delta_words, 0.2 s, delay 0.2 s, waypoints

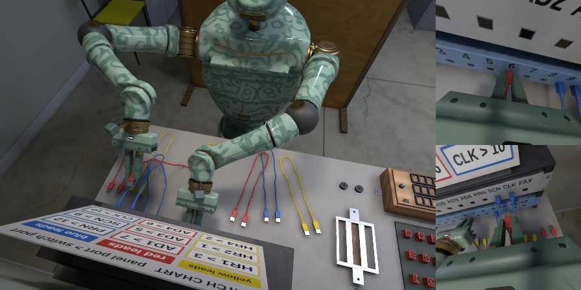R -246 618 333, -15 71 -68, -97 2 23, 14. L -88 743 212, -19 64 -75, -97 0 24, 14. Base. Camera 805, -1 82 57, 100 2 0

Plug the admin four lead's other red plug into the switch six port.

R right 1 cw 1 close 14 L right 1 up 1 away 2 tipaway 0 open 13 B500501500
